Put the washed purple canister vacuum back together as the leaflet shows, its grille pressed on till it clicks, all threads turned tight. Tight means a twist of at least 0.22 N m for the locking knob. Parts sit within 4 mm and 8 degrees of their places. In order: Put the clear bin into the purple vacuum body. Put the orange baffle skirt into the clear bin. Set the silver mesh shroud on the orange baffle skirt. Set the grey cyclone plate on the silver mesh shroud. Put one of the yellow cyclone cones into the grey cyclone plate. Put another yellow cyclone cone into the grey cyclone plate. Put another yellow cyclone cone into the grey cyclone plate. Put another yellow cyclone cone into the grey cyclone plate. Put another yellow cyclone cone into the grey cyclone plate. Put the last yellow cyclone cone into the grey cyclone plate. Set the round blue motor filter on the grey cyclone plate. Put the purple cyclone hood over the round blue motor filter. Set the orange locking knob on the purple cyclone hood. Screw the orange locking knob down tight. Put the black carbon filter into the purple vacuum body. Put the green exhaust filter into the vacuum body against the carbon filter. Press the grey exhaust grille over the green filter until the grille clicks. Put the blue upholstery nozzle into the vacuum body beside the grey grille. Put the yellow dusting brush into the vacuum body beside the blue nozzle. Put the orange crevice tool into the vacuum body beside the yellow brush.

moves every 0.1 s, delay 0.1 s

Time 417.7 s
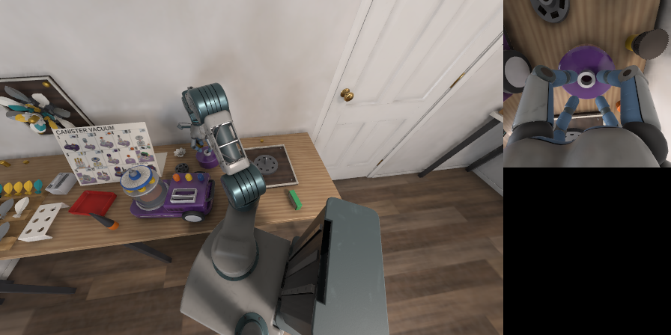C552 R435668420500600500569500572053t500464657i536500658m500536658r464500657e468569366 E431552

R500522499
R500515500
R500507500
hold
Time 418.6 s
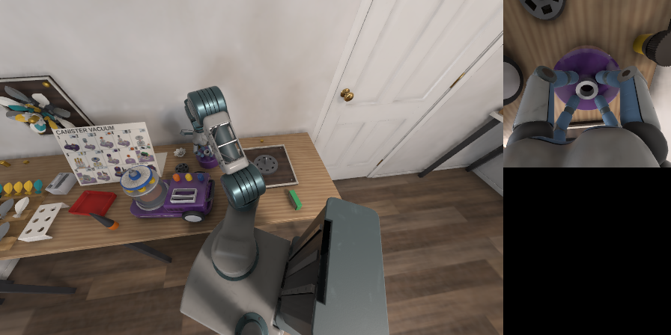C552 R435676420500600500569500572046t500468657i532500657m500533657r468500657e466572368 E431552

Rt500504500i495500500m500495500
Rt500504500i495500500m500495500r504500500
Rt500504500i495500500m500495500r505500500
Rt500502500i498500500m500498500
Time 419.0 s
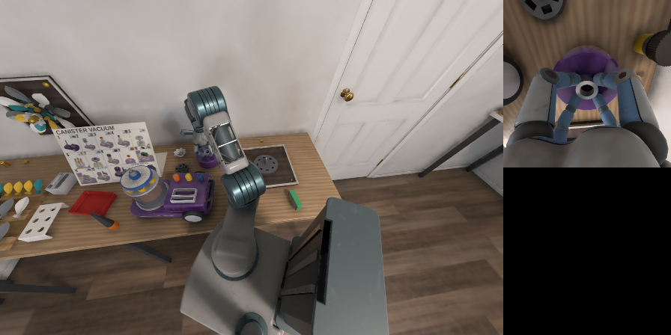C552 R435676420500600500569500572036t500472658i527500658m500528658r472500658e466571368 E431552

Rt500503499i494500498m500494498r506500498
Rt500507496i487500494m500487494r513500494
Rt500511495i481500491m500481491r518500491
hold
R499497499m500483492
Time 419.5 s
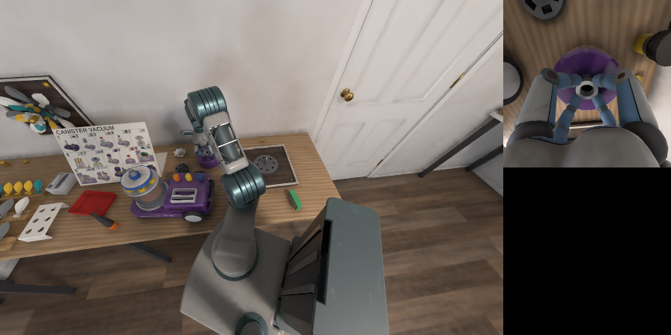C552 R435676420500600500569500572033t500474656i526500657m500526657r474500657e466572368 E431552

R498490497
R493478492i483500492
R487466483
R481456476e502480476
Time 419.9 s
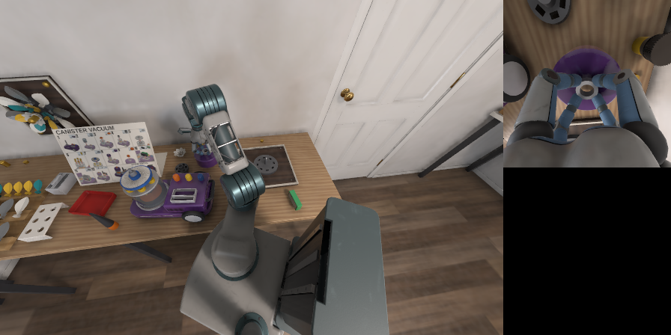C552 R432668416500600500569500572033t500474656i526500657m500526657r474500657e467567363 E431552

R478450471
R477448469
R475448467
R475448468
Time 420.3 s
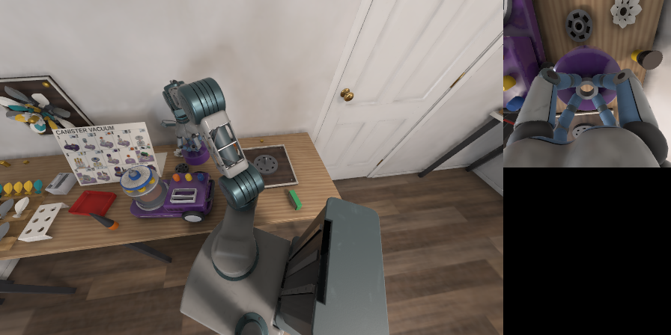C552 R423647403500600500569500572033t500474656i526500657m500526657r474500657e468558351 E431552

R476448468
R475448467
R474449467
R474450466
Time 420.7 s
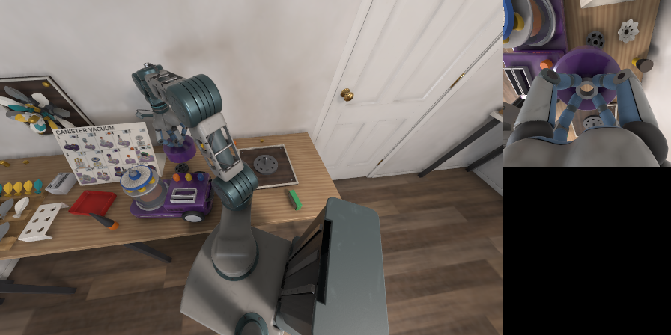C552 R413625390500600500569500572033t500474656i526500657m500526657r474500657e466553342 E431552

R473451466e491497488
R471455463e489500491
R468463458e484501491
R465474454e480501489
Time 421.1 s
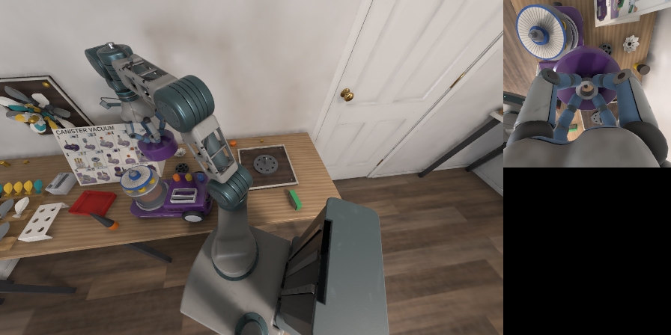C552 R400607374500600500569500572033t500474656i526500657m500526657r474500657e462552337 E431552

R462485451e477500487
R464495453
R469500460
R478505471
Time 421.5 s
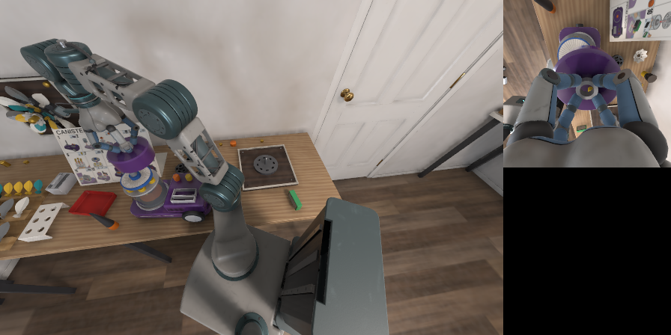C552 R386603355500600500569500572033t500474656i526500657m500526657r474500657e453552331 E431552

R488509484
R495509494
R499505499
hold
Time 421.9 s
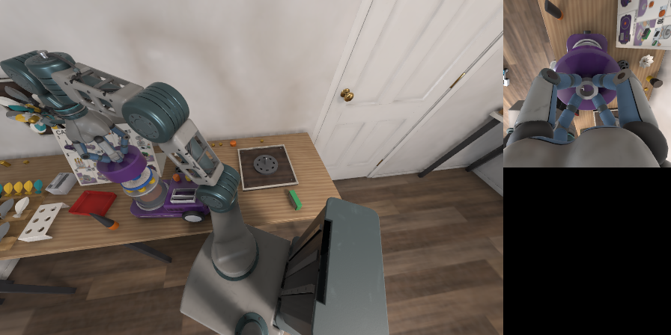C552 R383607350500600500569500572033t500474656i526500657m500526657r474500657e451552330 E431552

R500500500
hold
hold
R500504500
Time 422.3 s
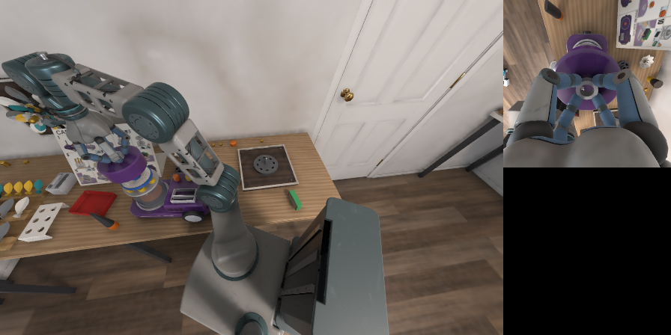C552 R383607350500600500569500572033t500474656i526500657m500526657r474500657e451552330 E431552

R501510500
R501514500
R500515500
R500517500
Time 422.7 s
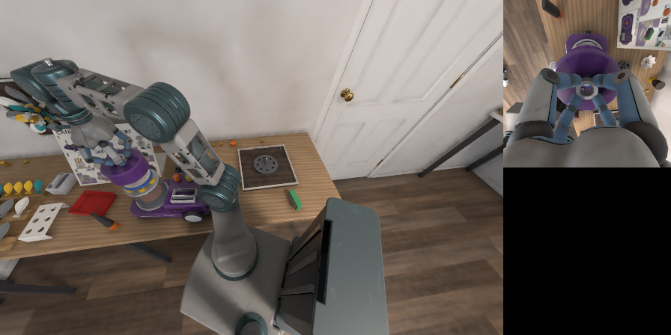C552 R383612350500600500569500572033t500474656i526500657m500526657r474500657e452553330 E431552

R500518500
R501521500
R500524500
R500525500
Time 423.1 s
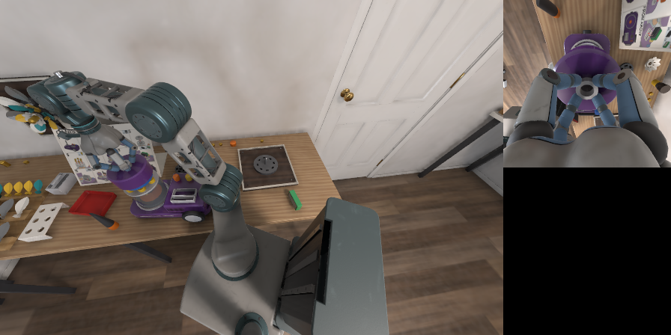C552 R383621350500600500569500572033t500474656i526500657m500526657r474500657e452553331 E431552

R500523500
R501517500
R500511500
R500505499
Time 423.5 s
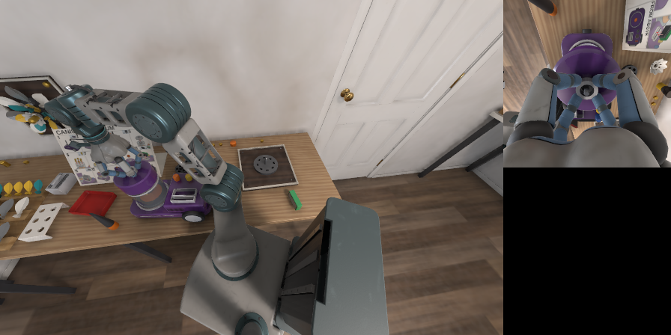C552 R383629350500600500569500572033t500474656i526500657m500526657r474500657e451553331 E431552

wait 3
R500500500t500505498i491500496m500491496r509500496
R500501500t500501500i501500500m500501500r501500500
R500500500t500498500i502500500m500502500r498500500
R500498500t500496500i504500500m500504500r496500500
R501493502t500492500i508500500m500507500r492500500
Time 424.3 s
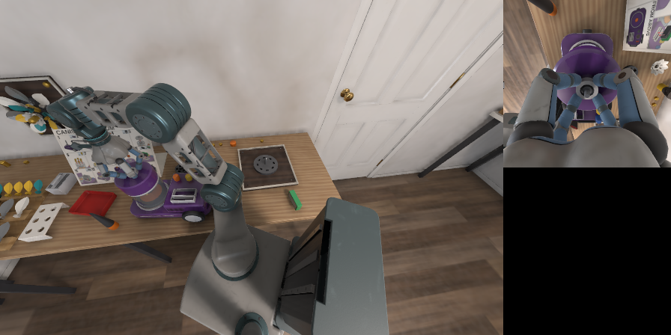C552 R383630350500600500569500572037t500472657i528500657m500528657r472500657e452553331 E431552

R503485504t500493500i508500500m500507500r493500500
R509477510
R515473518500499500500i502500500
R525477530500496500500
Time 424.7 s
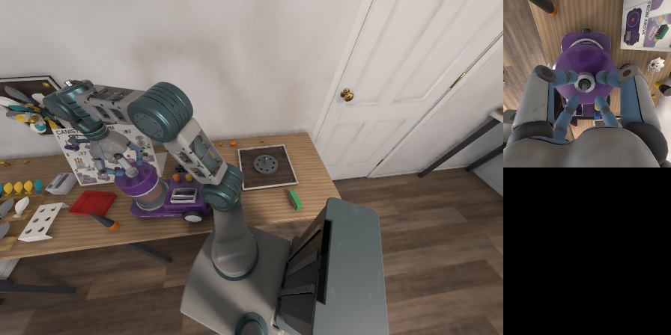C552 R385623353500600500569500573051t500465657i536500657m500535657r465500657e455552332 E431552

R534486540500492499500t500500501
R538499545500486498500
R539509546501481497500
R538518545501476495500
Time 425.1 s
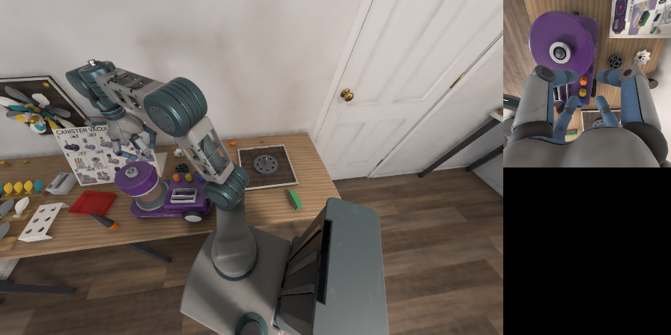C552 R399618370501600500557499582052t500464658i536500657m500536657r464500657e462552336 E431552

R538522545502473494500
R537526544503472494500
R536527543504472495500
R537528542504472495500
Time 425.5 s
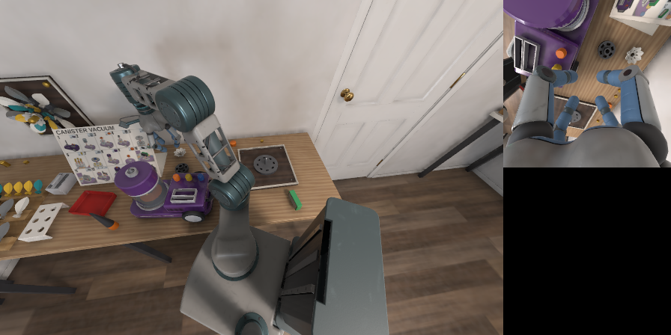C552 R415628389507600504521494598052t500465658i536500657m500536657r464500657e464553341 E431552

R537529542505472495500
R536530542505472496500e513507515
R536530542505472497500
R536531542504473498500
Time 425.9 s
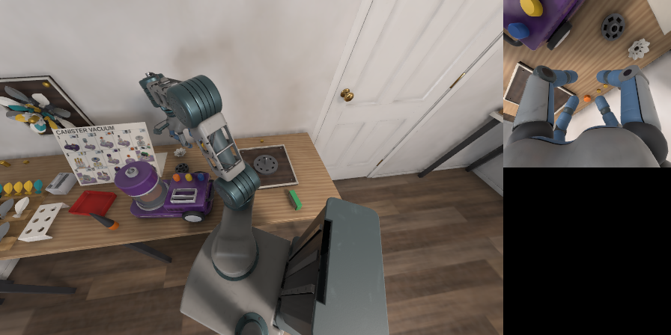C552 R431640407510599513480489597052t500465658i536500657m500536657r464500657e469556347 E431552

R535531541504473499500
R535531542503473500500
R536531542501473500500
R536531542500476500500
